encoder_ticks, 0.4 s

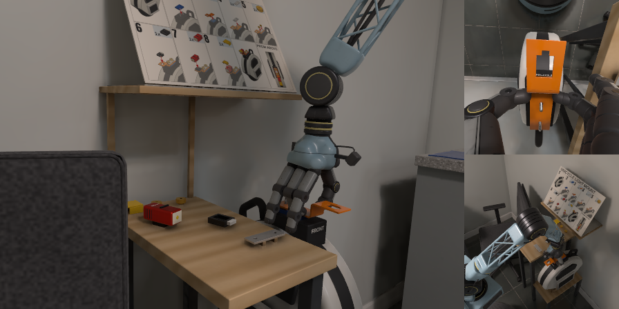R joints 38 42 27 115 -35 30 -62, 629 -162 817, 2 1 -100, 24 97 1, 35, tips 0 -30 159, 30 95 176, 0 29 160, -30 96 176. Torso joints 487. Base. Camera 308 559 1059, 60 -79 -15, -79 -61 3
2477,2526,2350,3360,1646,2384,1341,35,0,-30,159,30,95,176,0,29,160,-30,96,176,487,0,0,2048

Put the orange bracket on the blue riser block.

2474,2527,2348,3361,1644,2381,1343,20,0,-24,156,30,95,176,0,19,157,-30,95,176,487,0,0,2048
